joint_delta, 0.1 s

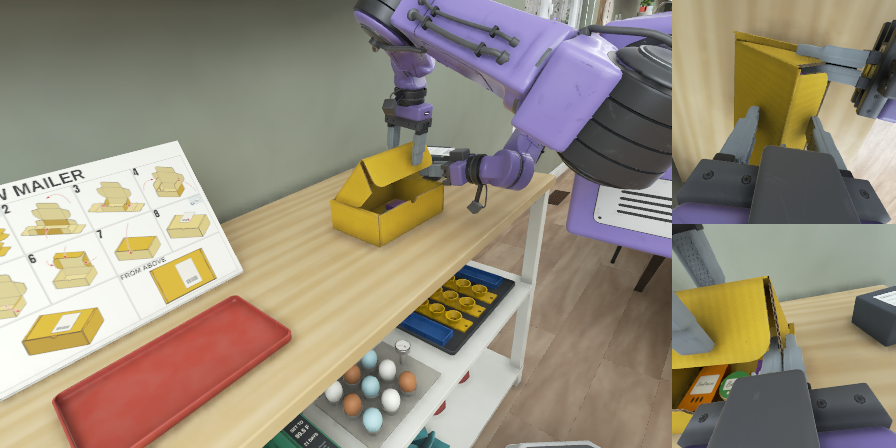R joints 88 39 55 124 -163 -105 150, 531 -115 109, 99 2 -14, 3 -100 2, 6. L joints 117 2 60 76 -39 -81 -5, 541 -44 161, 13 -1 -99, -99 2 -13, 60. Torso joints 759. Base. Camera -9 668 423, 68 -59 -43, -69 -72 -10

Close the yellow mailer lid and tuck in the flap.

R499500501501501497500515 L500500499500498501501499 B500500500
